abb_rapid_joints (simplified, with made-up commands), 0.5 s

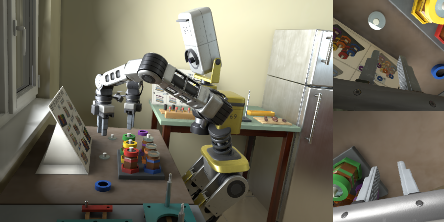R joints 104 46 -100 126 -82 84 -85, 340 -143 117, 0 0 -100, -28 -96 0, 33. L joints 120 12 -124 85 -56 70 84, 468 43 142, 0 0 -100, -44 90 0, 33. Torso joints 299. Base. Camera 438 1290 544, -18 -96 -23, -98 16 10
T_ROB_R: MoveAbsJ [103.5,45.7,-100.0,125.9,-82.3,84.1,-84.5], v10, fine, tool0;
T_ROB_R: g_MoveTo 32.7;
T_ROB_L: MoveAbsJ [120.2,11.7,-123.7,85.2,-55.8,69.5,83.9], v10, fine, tool0;
T_ROB_L: g_MoveTo 32.7;
Set_torso [298.8];
Set_base [0.0,0.0,0.0];

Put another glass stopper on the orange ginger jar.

T_ROB_R: MoveAbsJ [97.6,58.2,-103.6,112.0,-89.1,81.8,-110.3], v300, fine, tool0;
T_ROB_R: g_MoveTo 33.3;
T_ROB_L: MoveAbsJ [111.1,5.9,-122.0,84.0,-63.6,64.8,56.7], v200, fine, tool0;
Set_base [-0.2,0.0,0.0];
